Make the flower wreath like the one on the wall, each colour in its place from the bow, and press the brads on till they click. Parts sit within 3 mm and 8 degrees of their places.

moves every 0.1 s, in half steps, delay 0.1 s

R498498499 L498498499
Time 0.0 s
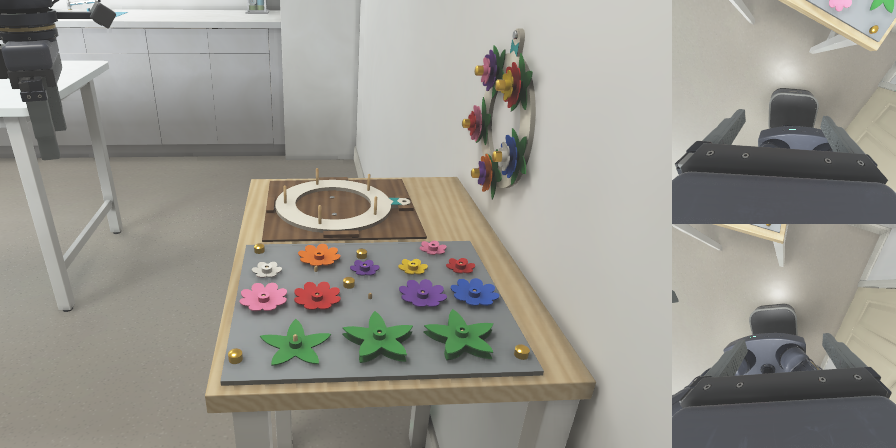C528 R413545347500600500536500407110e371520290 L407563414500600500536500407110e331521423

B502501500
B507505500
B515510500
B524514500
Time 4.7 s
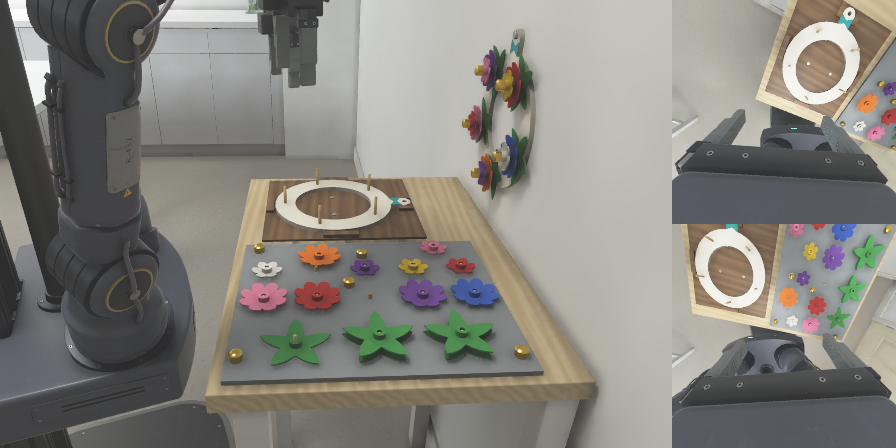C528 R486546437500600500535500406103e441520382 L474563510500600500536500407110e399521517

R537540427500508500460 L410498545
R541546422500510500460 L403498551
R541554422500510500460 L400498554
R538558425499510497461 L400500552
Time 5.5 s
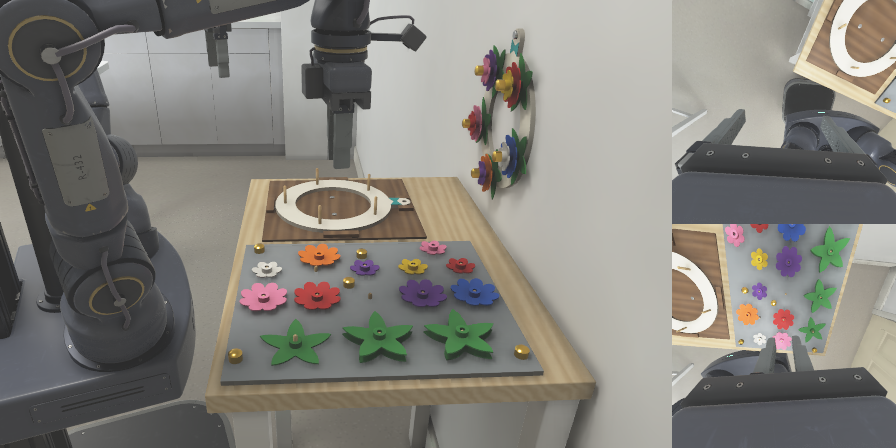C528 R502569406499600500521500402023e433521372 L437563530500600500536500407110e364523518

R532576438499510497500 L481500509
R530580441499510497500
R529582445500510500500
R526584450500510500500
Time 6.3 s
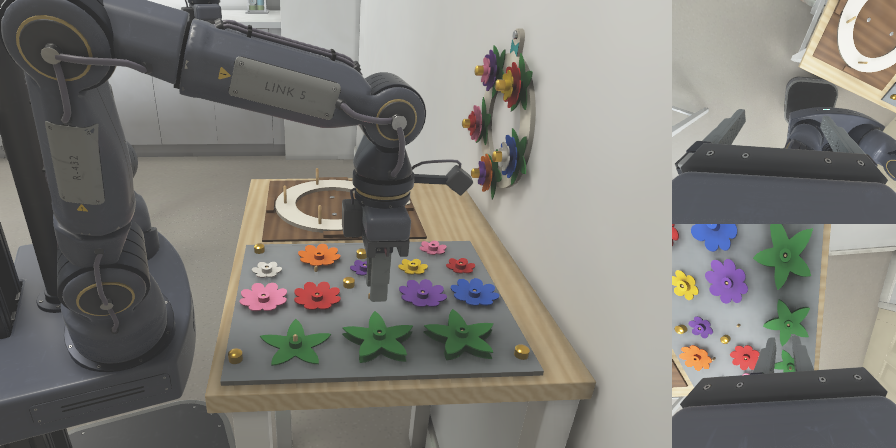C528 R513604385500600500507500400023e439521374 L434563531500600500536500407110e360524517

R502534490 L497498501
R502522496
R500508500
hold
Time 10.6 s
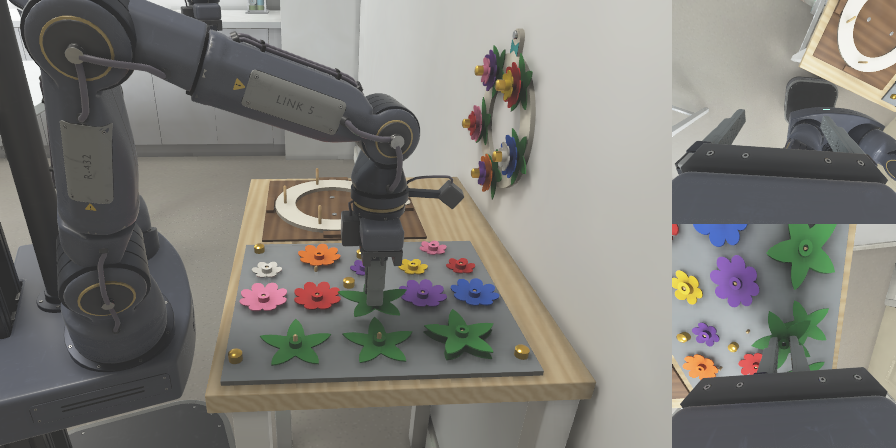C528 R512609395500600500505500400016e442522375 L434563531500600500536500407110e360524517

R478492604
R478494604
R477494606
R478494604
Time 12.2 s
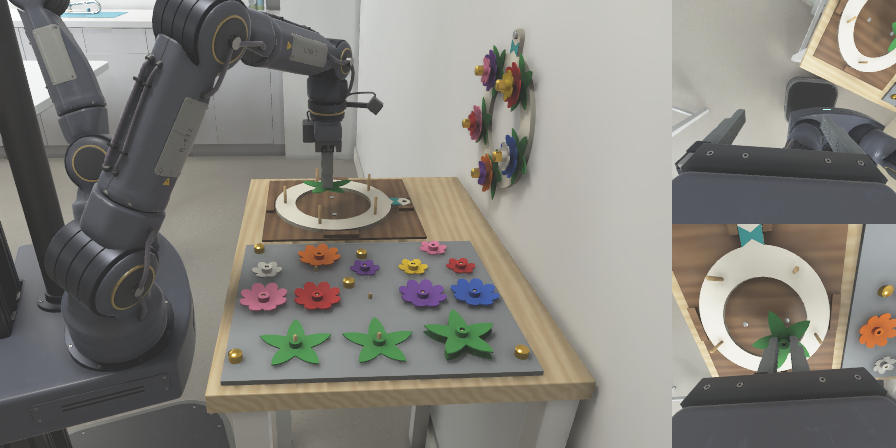C528 R496607484500600500505500400016e459527416 L434563532500600500536500407110e359524517

R477502601
R480502594
R486502577
R488502556
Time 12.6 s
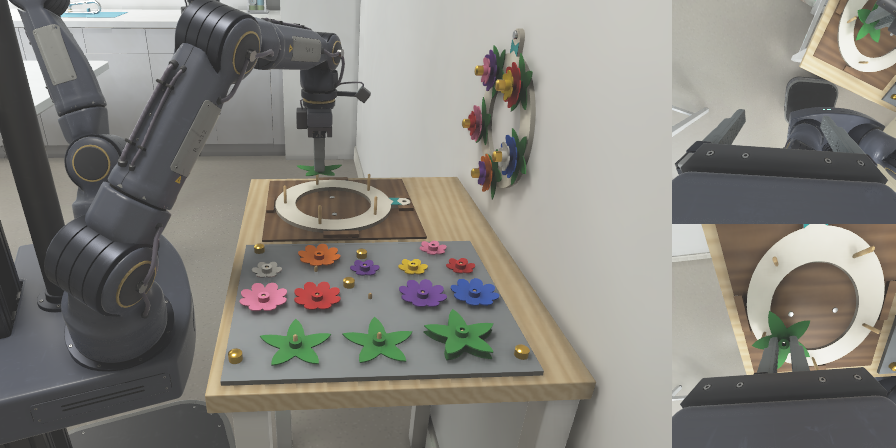C528 R492607505500600500505500400016e460534433 L434563532500600500536500407110e359524517

R491500535
R495498517
hold
hold
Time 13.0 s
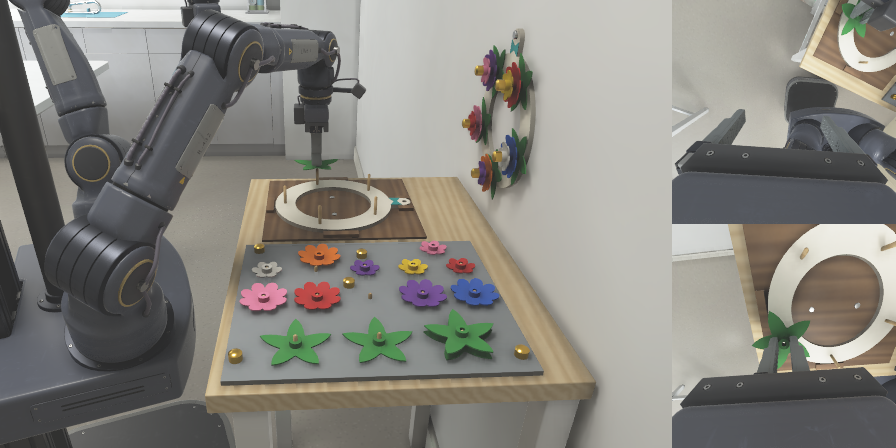C528 R490607512500600500505500400016e459538441 L434563532500600500536500407110e359524517

hold
hold
hold
R502498496
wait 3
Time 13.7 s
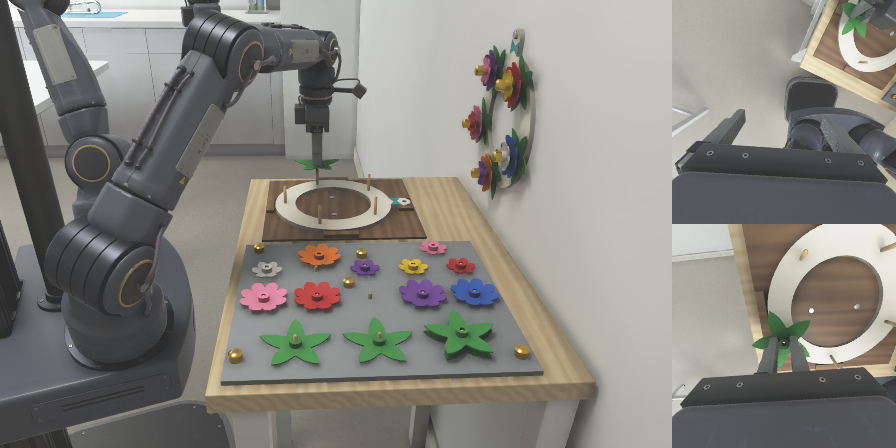C528 R491607512500600500505500400016e460538441 L434563532500600500536500407110e359524517

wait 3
R499502497
R499508497
R499514497
R499520497
R499528497
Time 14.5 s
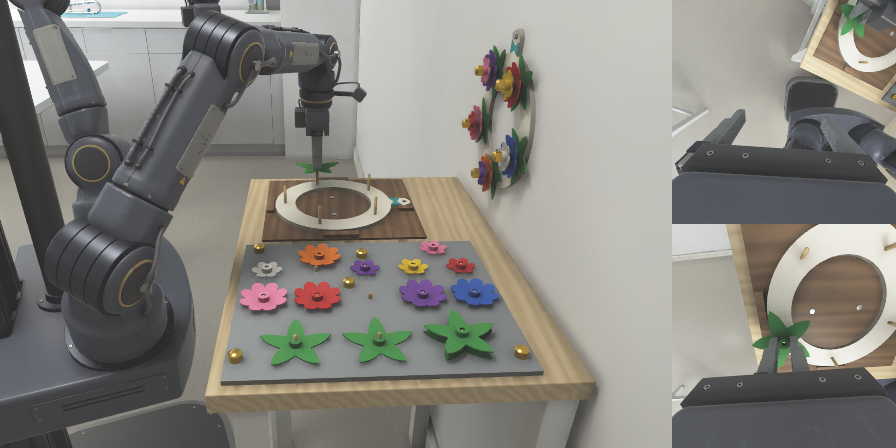C528 R491610512500600500505500400016e460538441 L434563532500600500536500407110e359524517

R499538497
R499536497
R498528499
R498516499
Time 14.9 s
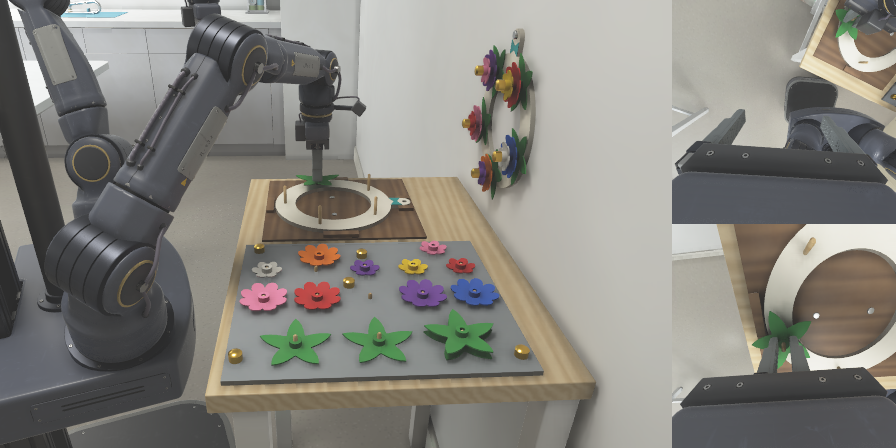C528 R491617512500600500505500400016e461539442 L434563532500600500536500407110e359524517

R499506497500500500507
R499500497
hold
hold
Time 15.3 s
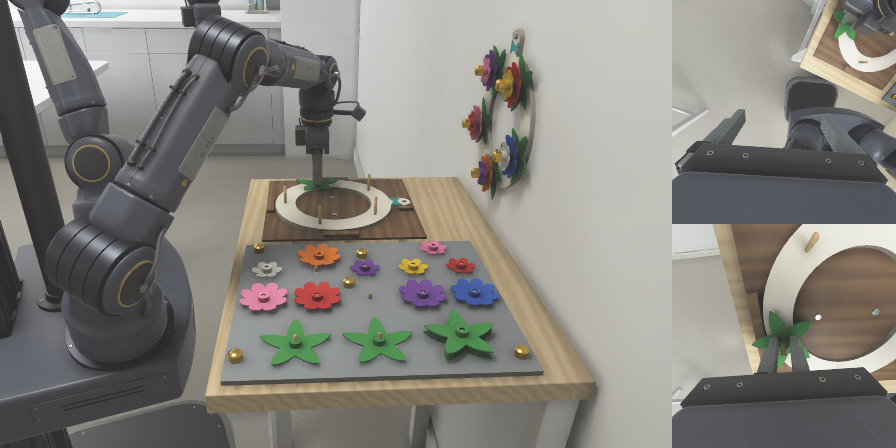C528 R491619512500600500505500400016e461540442 L434563532500600500536500407110e359524517

R499498497
hold
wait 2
R499484497
R499468497
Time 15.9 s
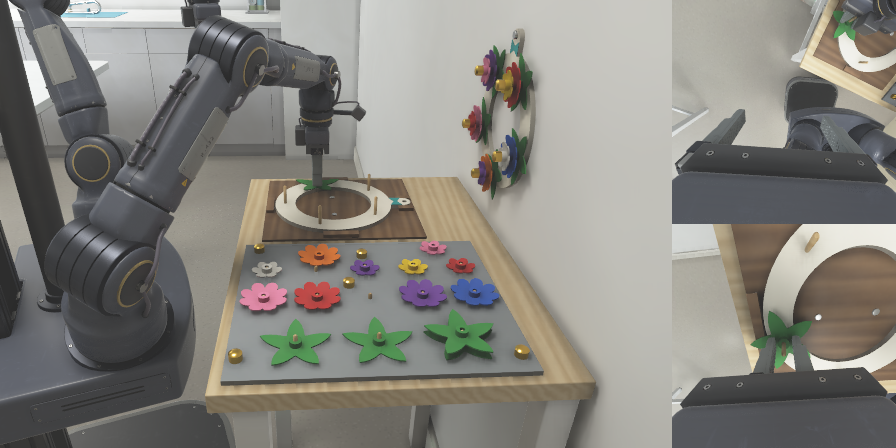C528 R491619512500600500505500400023e461540442 L434563532500600500536500407110e359524517

R498452499
R497448492
R495460467
R490480434
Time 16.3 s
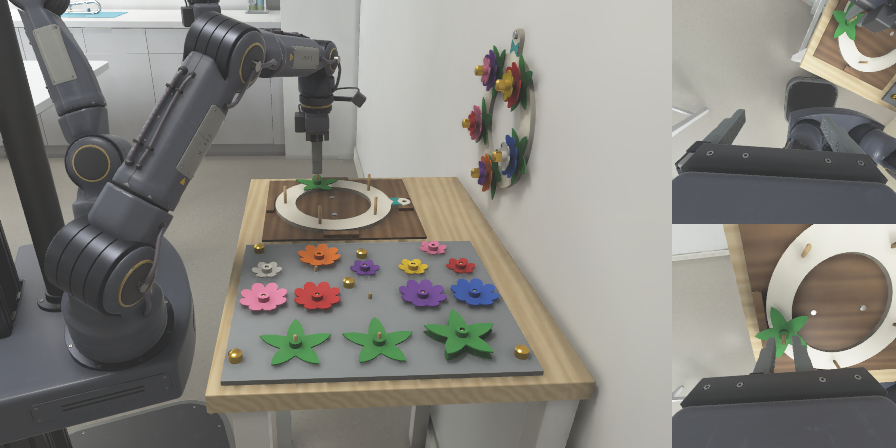C528 R490610512500600500505500400023e460538441 L434563532500600500536500407110e359524517

R487488405
R484492392
R482494387
R481496384
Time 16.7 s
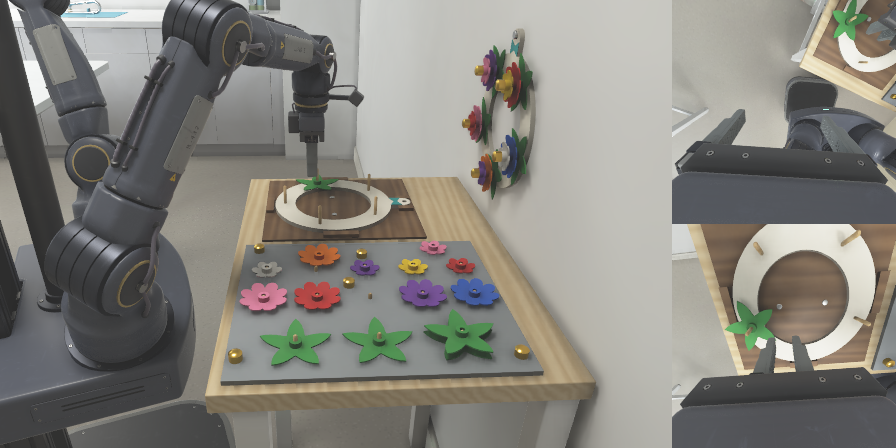C528 R488607495500600500505500400023e457529426 L434563532500600500536500407110e359524517

R482498387
R483500390
R484502388
R483502390
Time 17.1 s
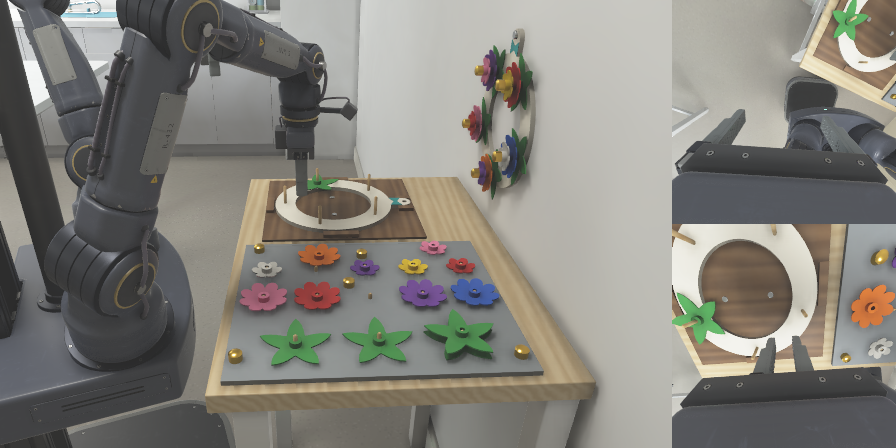C528 R484607472500600500505500400023e451521405 L434563532500600500536500407110e360524517

R482502387
R481502389
R480504386
R481506389
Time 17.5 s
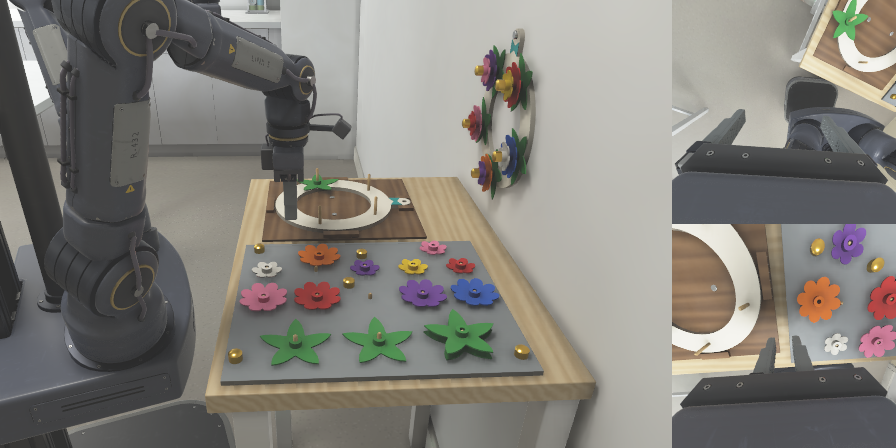C528 R481608448500600500505500400023e443519386 L434563532500600500536500407110e360524517

R482506387
R483506390
R482508392
R485510401
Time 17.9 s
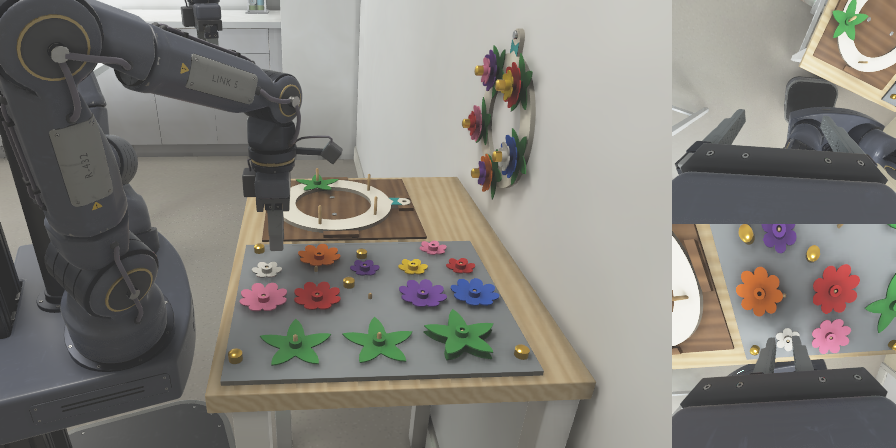C528 R477610425500600500505500400023e430522369 L434563531500600500536500407110e360524517

R488510418
R491510441
R496512470
R499514488
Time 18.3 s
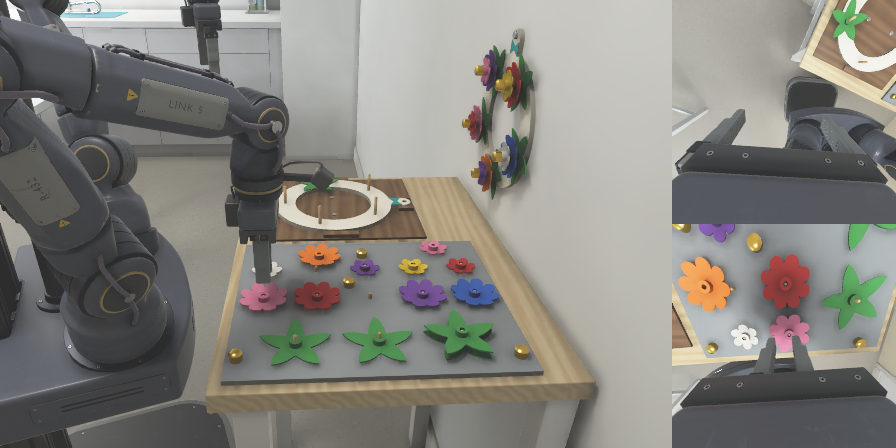C528 R474612408500600500505500400023e419525359 L434563531500600500536500407110e360524517

hold
R500502500
hold
hold
hold
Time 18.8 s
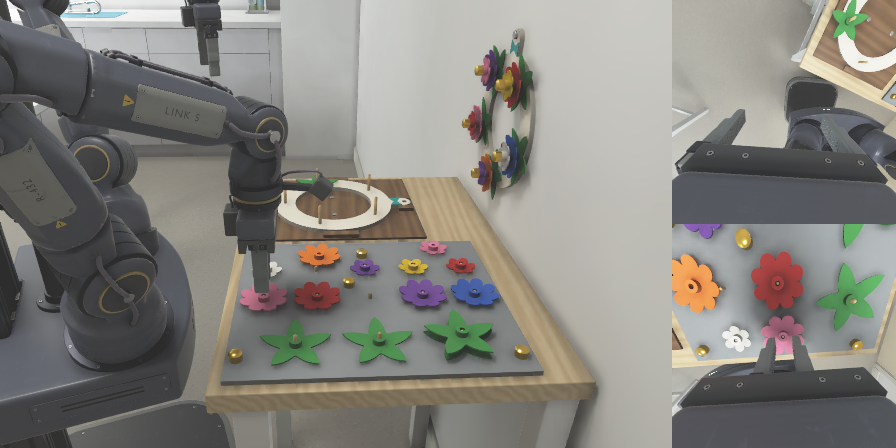C528 R474614406500600500505500400023e419525360 L434563531500600500536500407110e360524517

hold
R499500502
R498500504
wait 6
R499514497
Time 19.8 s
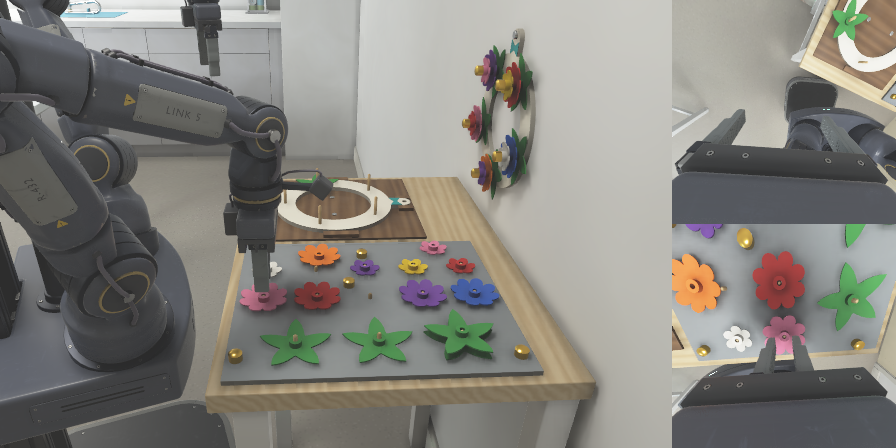C528 R474614407500600500505500400023e419525360 L434563531500600500536500407110e360524517

R499526497
R499528497
R498522499
R498514499
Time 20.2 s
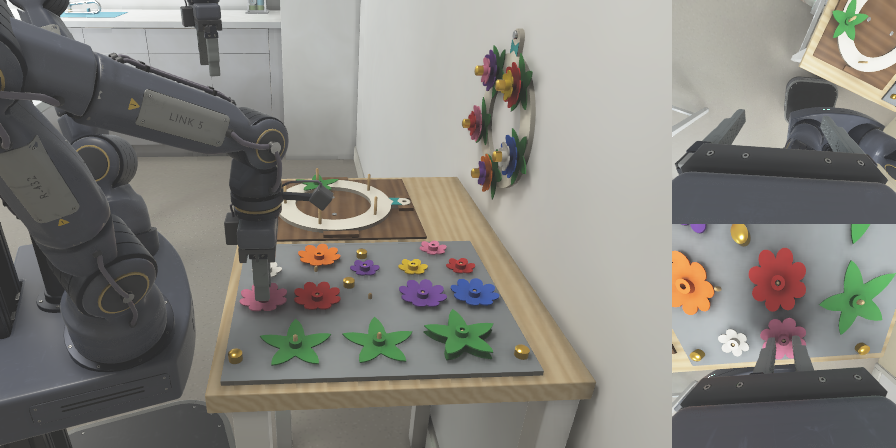C528 R474618407500600500505500400023e421524361 L434563531500600500536500407110e360524517

hold
hold
R500500500500500500492
hold
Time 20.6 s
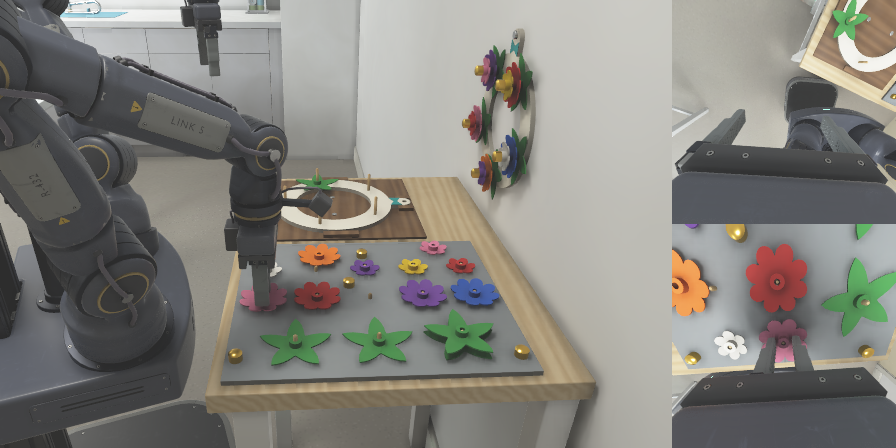C528 R473620407500600500505500400023e421524362 L434563531500600500536500407110e360524517

hold
hold
hold
hold
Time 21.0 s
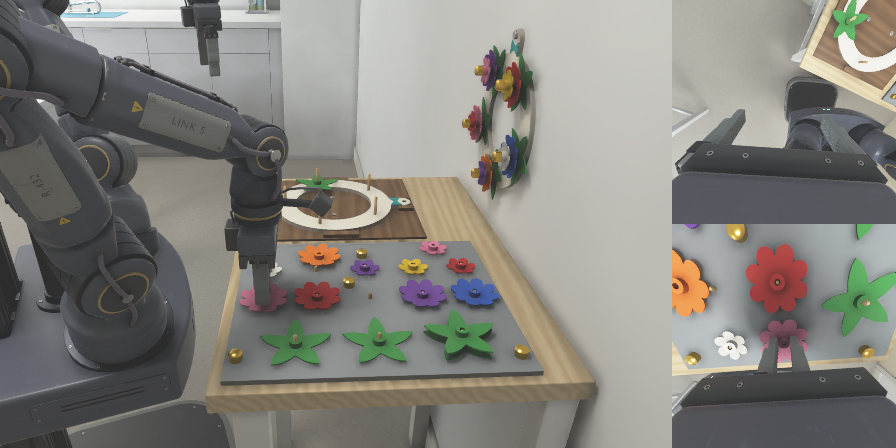C528 R474620407500600500505500400017e421524362 L434563531500600500536500407110e360524517

hold
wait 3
R500492500
R500482500
R498470499
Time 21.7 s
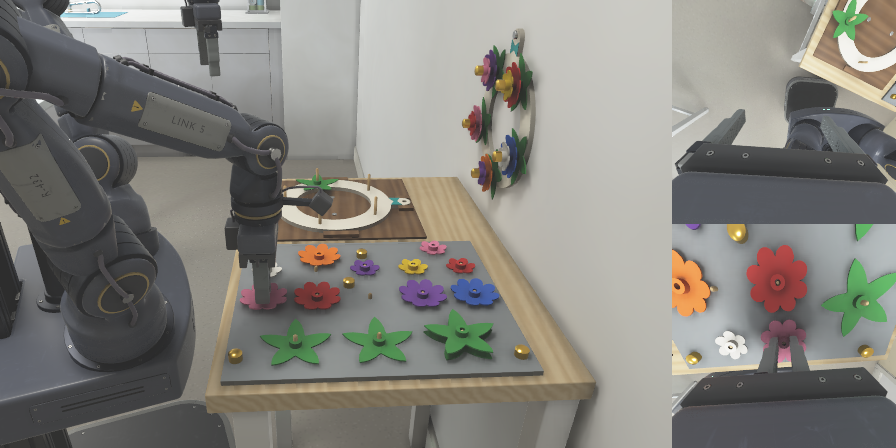C528 R474619407500600500505500400016e421524362 L434563531500600500536500407110e360524517

R499466502
R502468521
R507474544
R511476573
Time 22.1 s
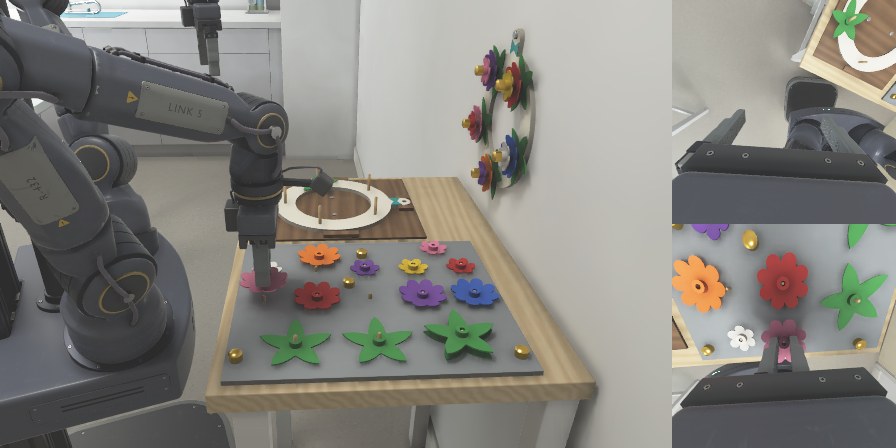C528 R474612410500600500505500400016e420525360 L434563531500600500536500407110e360524517

R513478593
R513482604
R515486605
R517488606
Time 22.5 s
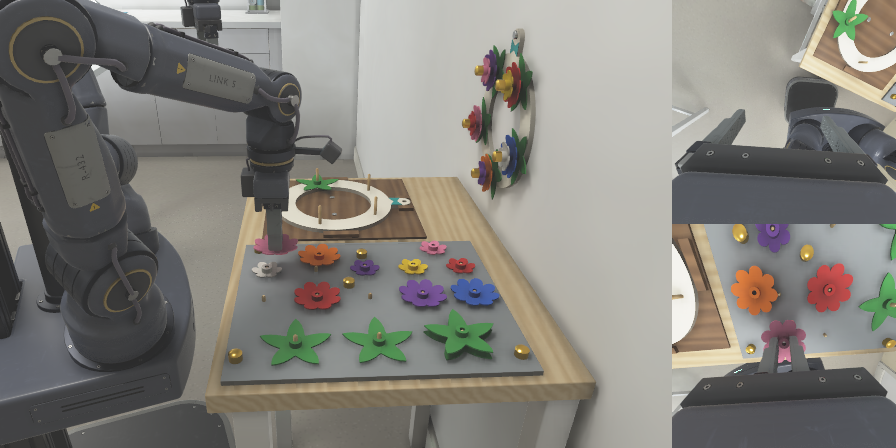C528 R477608429500600499505499400015e431521370 L434563531500600500536500407110e360524517

R516490603
R514492602
R515494605
R515496605
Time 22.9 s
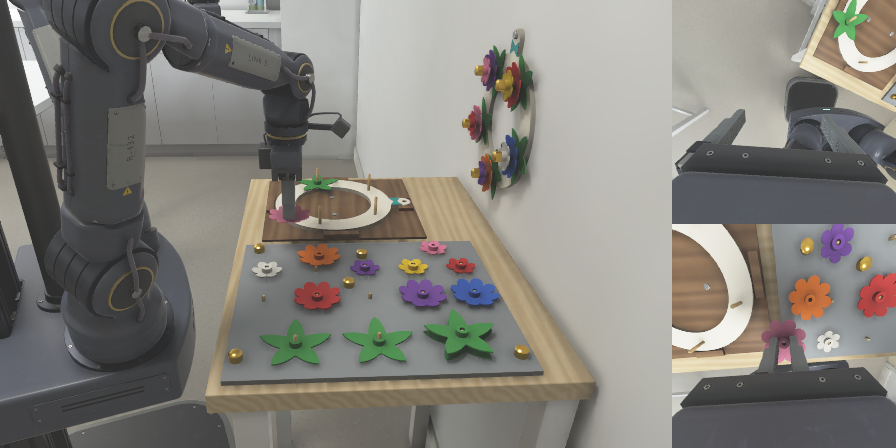C528 R481606451500600499505499400015e443520386 L434563532500600500536500407110e360524517

R514496607
R513496604
R516498603
R516500603
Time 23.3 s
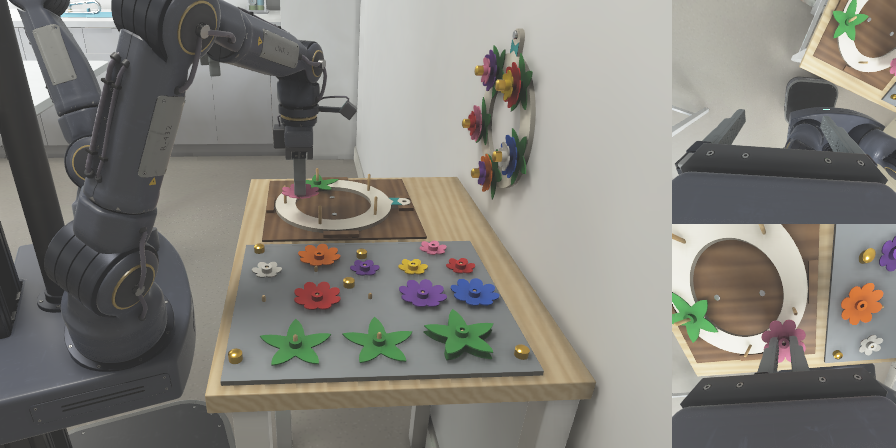C528 R484606474500600499505499400015e452522404 L434563532500600500536500407110e360524517

R516500603
R514500602
R514502602
R513504593
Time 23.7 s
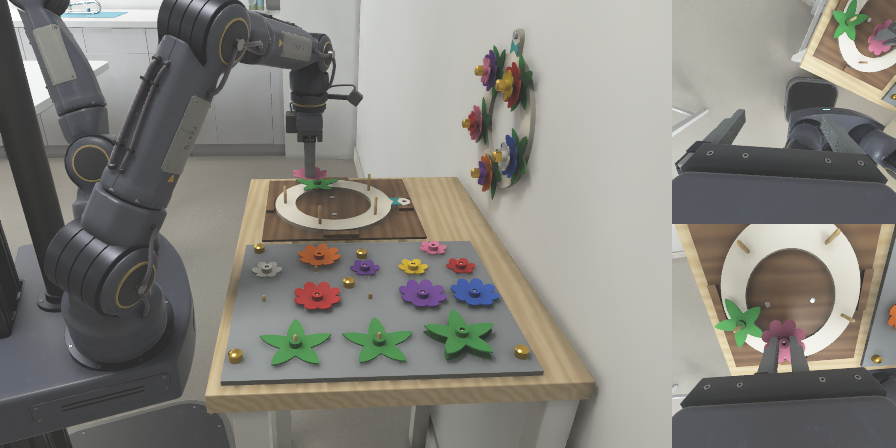C528 R488606496500600499505499400015e458528423 L434563532500600500536500407110e359524517

R511504579
R508502556
R504502535
R502500516
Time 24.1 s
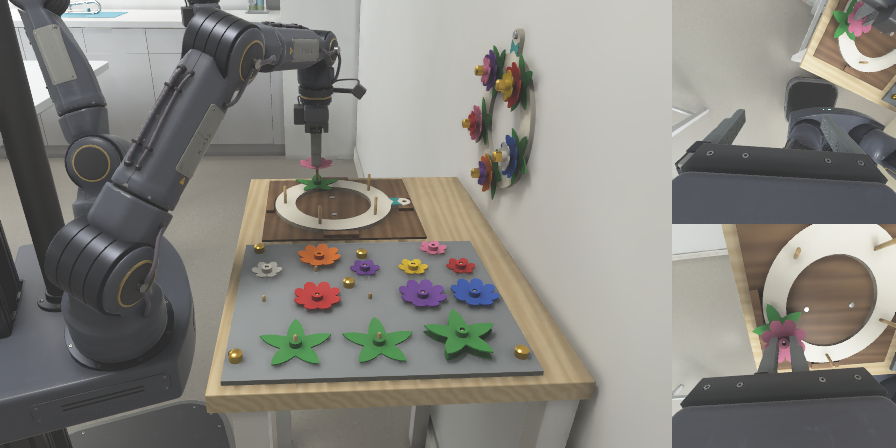C528 R490607511500600499505499400015e460537439 L434563532500600500536500407110e359524517

R501498503
hold
hold
hold
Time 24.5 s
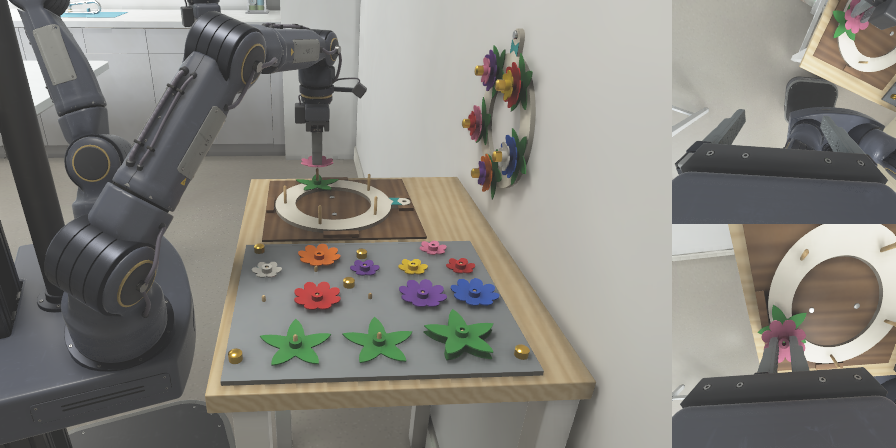C528 R491607512500600500505500400015e460539441 L434563532500600500536500407110e359524517

hold
hold
R500498496
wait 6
R498502499
R498506499
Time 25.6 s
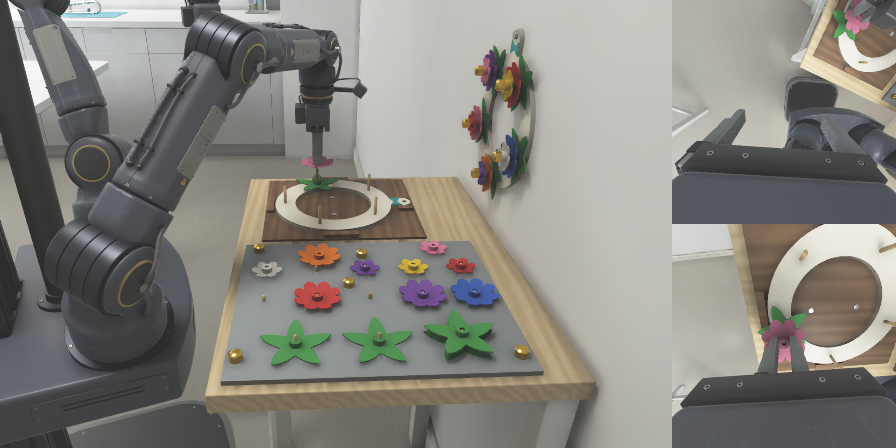C528 R491607512500600500505500400015e460538441 L434563532500600500536500407110e359524517

R499512497
R499518497
R499528497
R499534497
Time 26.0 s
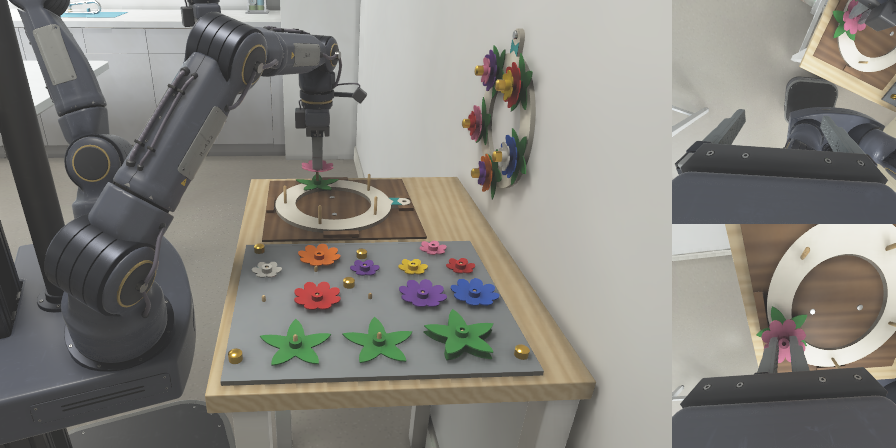C528 R491610512500600500505500400015e461539441 L434563532500600500536500407110e359524517

R499528497
R499516497500500500508
hold
R499500497
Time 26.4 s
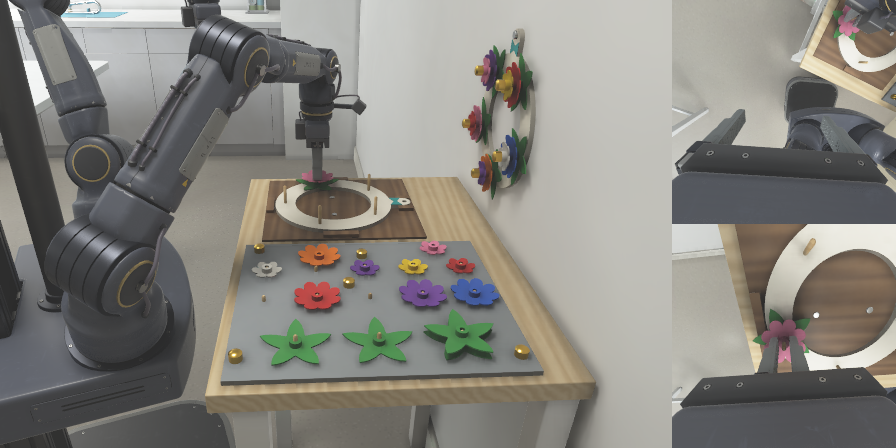C528 R491616512500600499505499400015e461540442 L434563532500600500536500407110e359524517

hold
hold
hold
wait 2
R499488497
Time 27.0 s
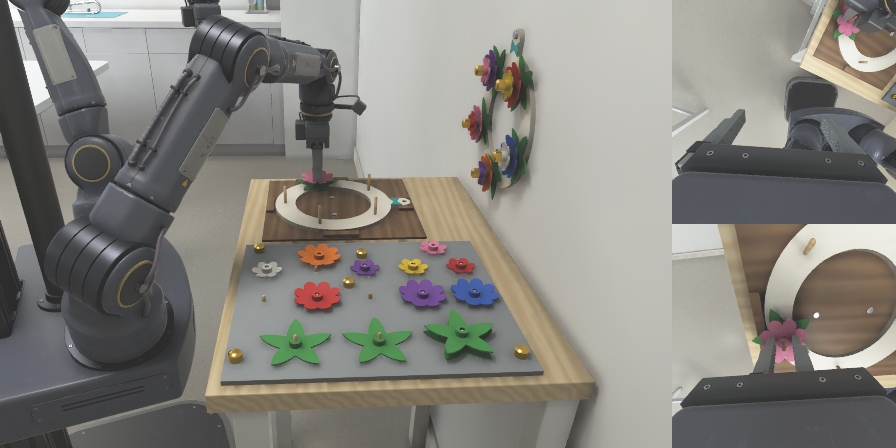C528 R491616512500600500505500400023e461540442 L434563532500600500536500407110e359524517

R499476497
R498466499
R500464496
R514472478
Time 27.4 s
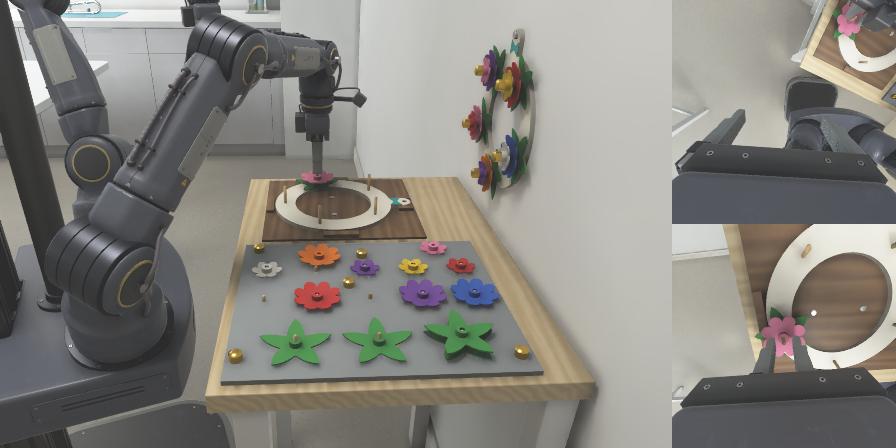C528 R491611512500600500505500400023e461539441 L434563532500600500536500407110e359524517

R530482457
R548490431
R558492418
R564494410
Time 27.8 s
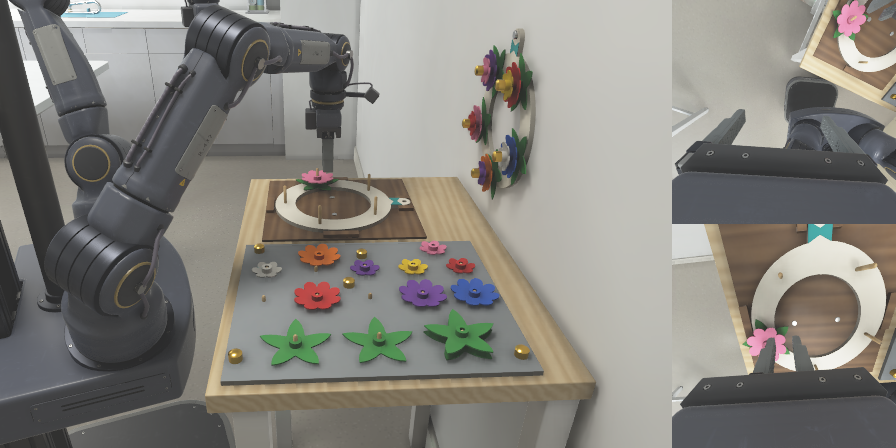C528 R498608502500600500505500400023e462536435 L434563532500600500536500407110e359524517

R566496409
R566498409
R563500412
R564500410
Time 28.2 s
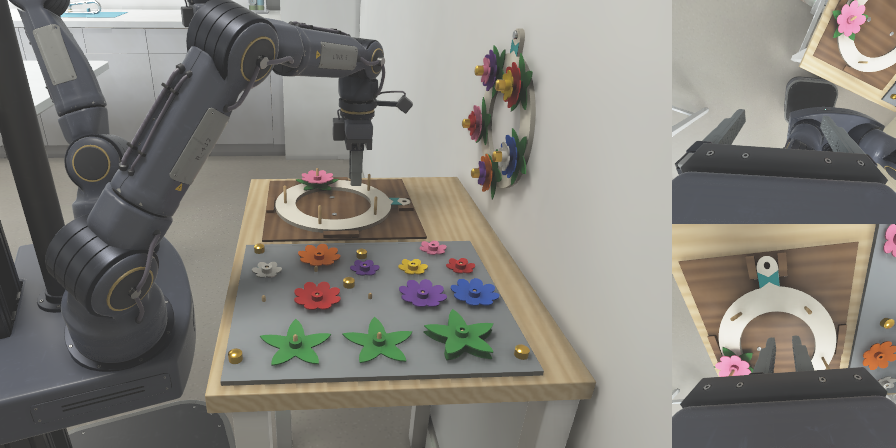C528 R512607484500600500505500400023e466533423 L434563532500600500536500407110e359524517

R563502412
R565502413
R565502413
R565504413
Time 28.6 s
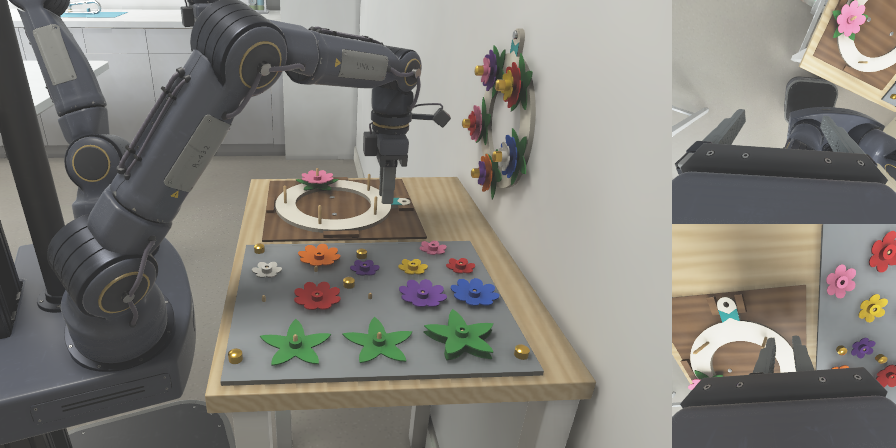C528 R525608465500600500505500400023e470533413 L434563532500600500536500407110e359524517

R563506412
R564506410
R566506411
R561510416
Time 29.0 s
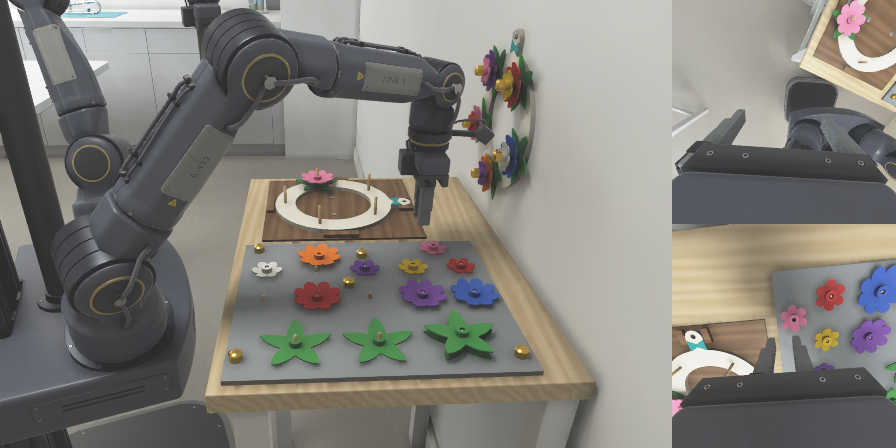C528 R539609447500600500505500400023e474534406 L434563532500600500536500407110e359524517

R556510424
R547508433
R534508452
R517512477
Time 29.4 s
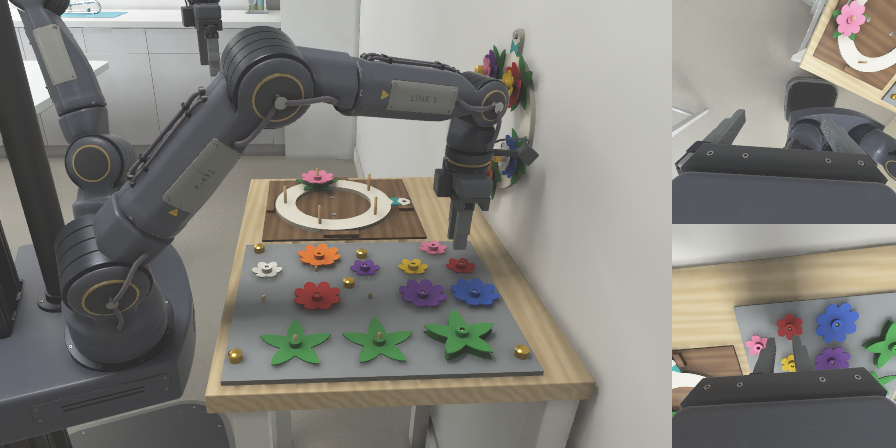C528 R550611432500600500505500400023e479538401 L434563531500600500536500407110e359524517

R504514491
R498510499
hold
hold
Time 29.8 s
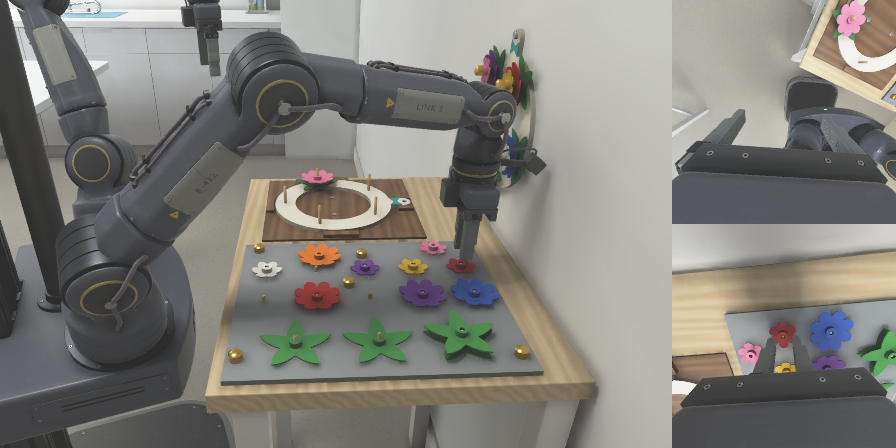C528 R552614430500600500505500400023e481540400 L434563531500600500536500407110e359524517

hold
hold
hold
R497498501
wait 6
R498514499
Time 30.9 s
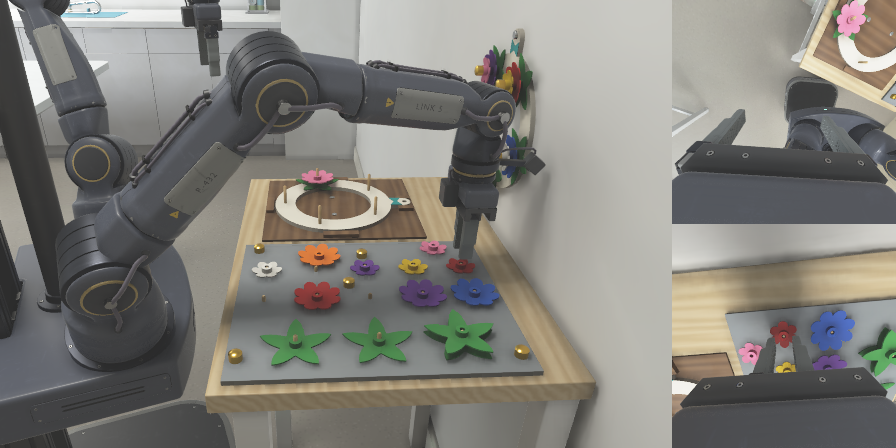C528 R551614430500600500505500400023e481540400 L434563531500600500536500407110e359524517

R499530497
R499532497
R498524499
R498512499
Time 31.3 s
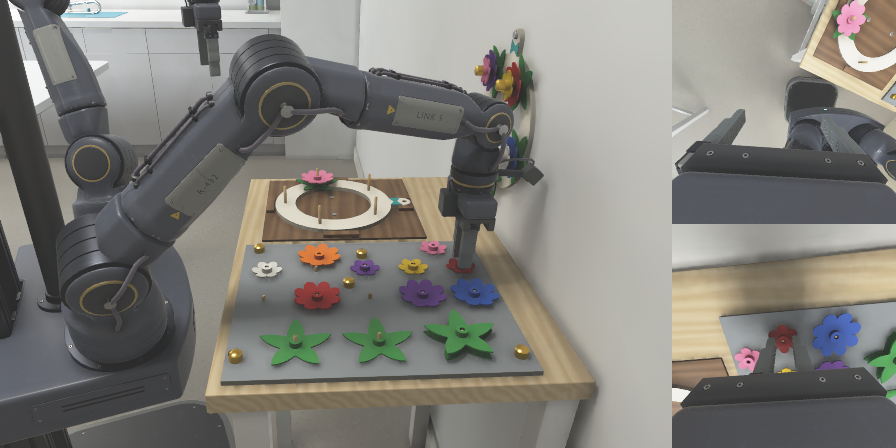C528 R551619430500600500505500400023e481541400 L434563531500600500536500407110e359524517

R498504499
hold
R498504499500500500497
hold
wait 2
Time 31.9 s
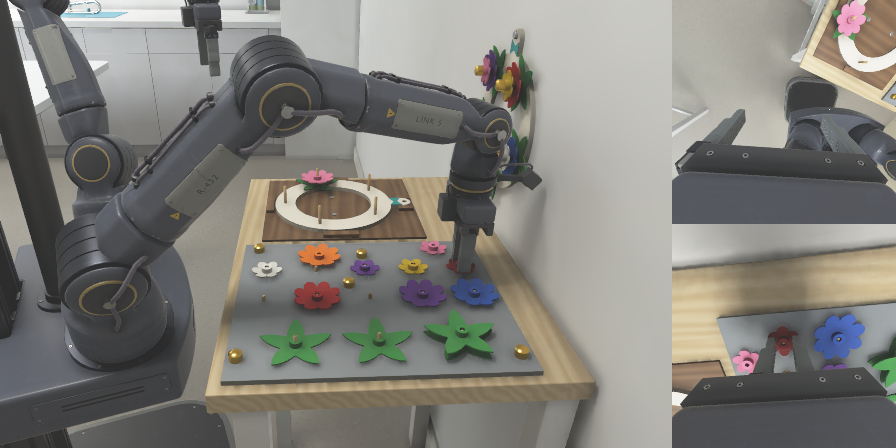C528 R551620430500600500505500400023e482541400 L434563532500600500536500407110e359524517

R498502499500500500497
hold
R498502499500500500497
hold
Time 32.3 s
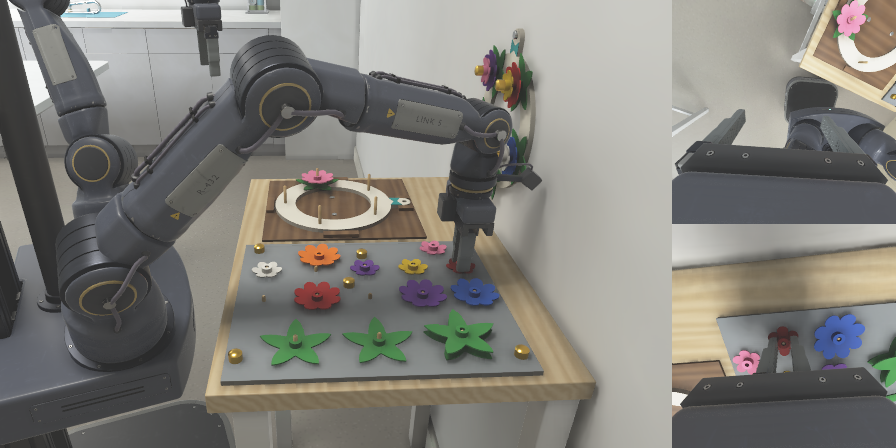C528 R551620430500600500505500400017e482541400 L434563532500600500536500407110e359524517

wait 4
R498494499
R498484499
R498470499
R497462503
